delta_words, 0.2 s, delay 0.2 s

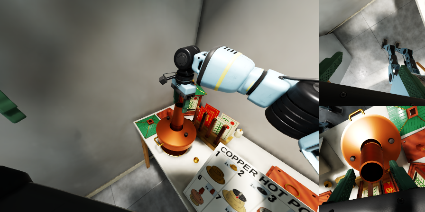R 95 303 392, 0 100 1, -38 -1 92, 67. L -355 151 171, 0 100 0, 98 0 -20, 110. Base. Camera 617, 0 62 79, 100 0 0

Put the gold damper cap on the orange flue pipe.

R right 22 up 52 near 7 tipaway 0 close 4 L right 0 B500500500
